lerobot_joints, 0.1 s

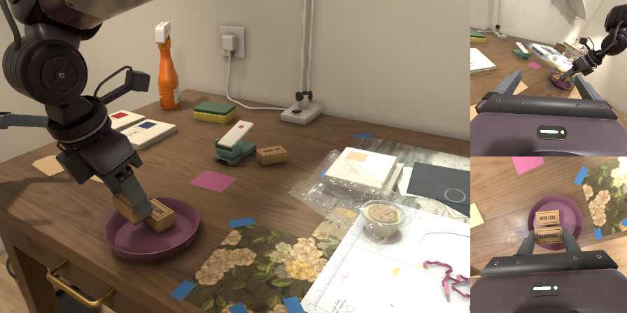R joints 71 39 -100 121 -78 -44 2, 381 -132 816, 33 -7 -94, -20 -98 0, 53. L joints -29 54 -17 116 -12 28 -132, 380 111 885, 52 -85 -7, -78 -51 36, 110. Torso joints 729. Camera 93 -513 1107, 73 51 -45, 56 -83 -3
{"right_j1.pos": 70.7, "right_j2.pos": 39.1, "right_j3.pos": -100.4, "right_j4.pos": 120.5, "right_j5.pos": -78.5, "right_j6.pos": -43.9, "right_j7.pos": 2.1, "right_grip.pos": 48, "left_j1.pos": -28.7, "left_j2.pos": 54.0, "left_j3.pos": -17.0, "left_j4.pos": 115.5, "left_j5.pos": -12.4, "left_j6.pos": 28.4, "left_j7.pos": -132.3, "left_grip.pos": 100, "t1.pos": 728.6}

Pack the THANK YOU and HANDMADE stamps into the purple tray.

{"right_j1.pos": 71.9, "right_j2.pos": 38.6, "right_j3.pos": -104.8, "right_j4.pos": 118.8, "right_j5.pos": -73.1, "right_j6.pos": -44.6, "right_j7.pos": -0.2, "right_grip.pos": 39, "left_j1.pos": -28.6, "left_j2.pos": 54.0, "left_j3.pos": -17.0, "left_j4.pos": 115.5, "left_j5.pos": -12.5, "left_j6.pos": 28.4, "left_j7.pos": -132.3, "left_grip.pos": 100, "t1.pos": 728.7}
